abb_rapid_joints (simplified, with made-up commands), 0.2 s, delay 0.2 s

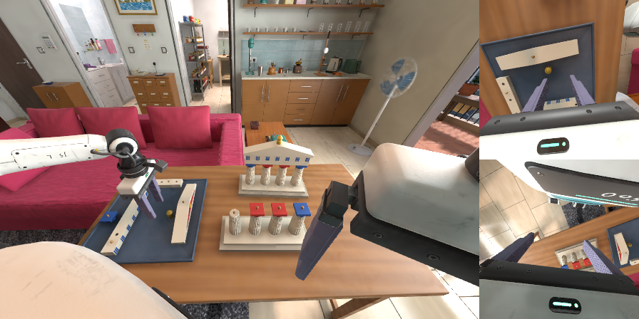R joints 115 23 -71 122 -54 101 -74, 248 -61 374, 0 0 -100, 1 100 0, 128. L joints 65 99 -79 120 -93 77 -39, 303 462 123, 0 0 -100, -87 -49 0, 56. Torso joints 391. Base. Camera 146 41 593, 69 38 -61, 48 -88 0
T_ROB_R: MoveAbsJ [115.2,23.4,-70.9,121.5,-54.3,100.6,-73.9], v10, fine, tool0;
T_ROB_R: g_MoveTo 128.0;
T_ROB_L: MoveAbsJ [65.4,99.0,-78.8,119.7,-93.1,77.0,-39.3], v10, fine, tool0;
T_ROB_L: g_MoveTo 55.9;
Set_torso [391.0];
Set_base [0.0,0.0,0.0];

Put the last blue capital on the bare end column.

T_ROB_R: MoveAbsJ [115.2,23.4,-71.0,121.6,-54.4,100.6,-73.9], v10, fine, tool0;
T_ROB_L: MoveAbsJ [65.9,107.3,-87.0,109.0,-89.7,68.9,-58.4], v300, fine, tool0;
